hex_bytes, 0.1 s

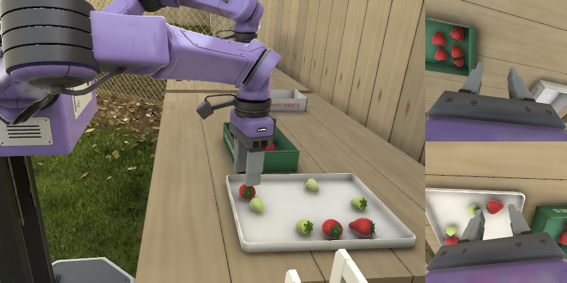R 76 307 594, 0 100 0, -31 0 95, 50. L 93 222 984, 0 100 0, -13 0 99, 50. Camera 364, 1 38 93, 100 -3 0

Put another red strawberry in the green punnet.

8047FD87480080080081280080080080080080078D
